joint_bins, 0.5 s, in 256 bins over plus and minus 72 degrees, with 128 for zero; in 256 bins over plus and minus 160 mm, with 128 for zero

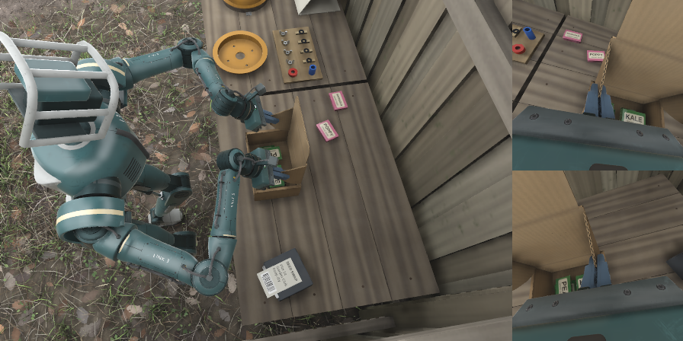R joints 82 34 -78 111 40 -88 -104, 561 -110 175, 74 -3 -67, -5 -100 0, 2. L joints 75 28 -69 108 34 -93 -110, 566 89 177, 75 3 -67, 4 -100 0, 2. Torso joints 363. Base. Camera 406 -508 1171, 7 39 -92, 99 -16 0

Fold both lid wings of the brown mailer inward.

114 134 109 149 68 126 154 0 114 135 107 149 72 132 151 1 128 128 128 128
